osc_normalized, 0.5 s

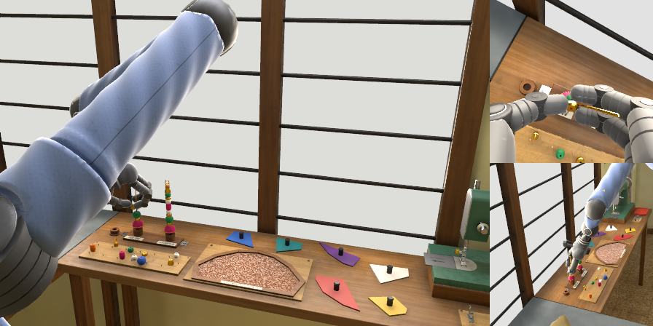R 785 -44 908, 45 -5 -89, 29 -93 20, 5, tips 0 -15 159, 15 8 159, -15 15 160. Camera -345 -691 1493, 91 24 -33, 25 -97 1

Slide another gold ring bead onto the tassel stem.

[-0.005, 0.008, 0.104, 0.000, 0.000, 0.000, 1.00, 0.000, 0.000, 0.000, 0.000, 0.000, 0.000, 0.000, 0.000, 0.000]
